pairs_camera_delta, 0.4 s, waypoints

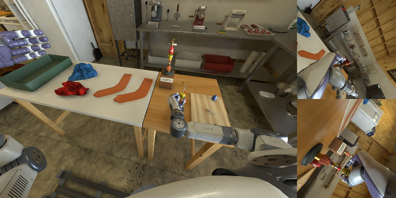R 193 -11 646, 70 -48 52, -71 -53 46, 9, tips 16 29 124, 15 62 125, 7 44 64, -10 42 57, -22 41 52. L -293 -146 257, 97 -22 11, 22 56 -80, 96, tips 15 12 123, 21 -106 124, 4 -106 125, -13 -107 122, -28 -104 102. Camera 1386, 0 -69 -73

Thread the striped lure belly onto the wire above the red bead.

R: position x=+0 y=+0 z=+0 rotation rx=-0.1 ry=+0.0 rz=+0.0 grip=+4 thumb thumb_x=-1 thumb_y=-5 thumb_z=+2 index index_x=-1 index_y=+8 index_z=+2 middle middle_x=+0 middle_y=+0 middle_z=+2 ring ring_x=+0 ring_y=+0 ring_z=+0 little little_x=+0 little_y=+0 little_z=+0 | L: position x=+0 y=+0 z=+0
